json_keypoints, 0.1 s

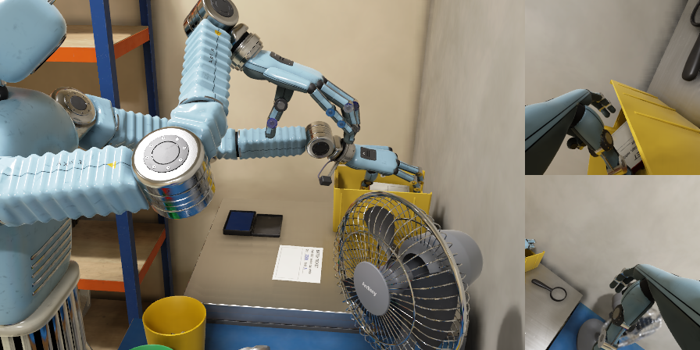R 553 92 386, 0 0 -100, 100 0 0, 108, tips 16 23 126, 25 155 127, 7 155 127, -11 156 122, -28 156 103. L 754 508 100, 14 50 -85, -99 8 -12, 108, tips 16 -24 126, 26 -155 127, 7 -156 127, -9 -63 72, -21 -60 62. Camera 573 -802 689, -10 91 -40, 99 11 0
{"right": {"points": [553.6, 92.3, 505.9, 489.4, 92.2, 386.0, 617.4, 92.2, 385.8], "thumb": [16.1, 22.8, 126.3], "index": [24.9, 155.2, 127.3], "middle": [6.5, 155.1, 127.3], "ring": [-11.4, 155.8, 122.5], "little": [-28.0, 155.9, 103.0]}, "left": {"points": [737.1, 448.1, 202.8, 691.0, 513.4, 92.8, 817.7, 502.6, 107.7], "thumb": [16.1, -23.6, 126.4], "index": [26.0, -155.3, 126.9], "middle": [7.0, -155.7, 127.2], "ring": [-9.2, -62.7, 71.6], "little": [-20.7, -60.2, 62.3]}}

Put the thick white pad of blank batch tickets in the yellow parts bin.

{"right": {"points": [553.3, 92.2, 506.0, 489.2, 92.2, 386.0, 617.2, 92.2, 385.9]}, "left": {"points": [731.2, 447.6, 250.5, 683.6, 507.8, 138.3, 810.4, 497.7, 152.0], "thumb": [16.1, -22.5, 126.0], "index": [26.0, -155.6, 126.9], "middle": [6.9, -156.2, 127.1], "ring": [-9.4, -62.9, 70.9], "little": [-20.3, -60.2, 62.1]}}
